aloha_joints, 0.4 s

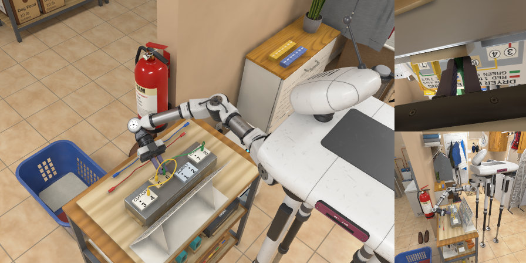R joints 24 85 -113 70 156 -109 58, 624 156 906, -93 24 -27, -24 -97 -1, 12. Torso joints 669. Base. Camera -28 785 2175, 41 -52 -75, -74 -67 6
[0.411, 1.487, -1.975, 1.222, 2.730, -1.901, 1.005, 0.10, 0.669, 0.000, 0.000, 0.000]

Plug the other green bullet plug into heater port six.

[0.410, 1.482, -1.984, 1.228, 2.708, -1.882, 0.999, 0.00, 0.668, 0.000, 0.000, 0.000]
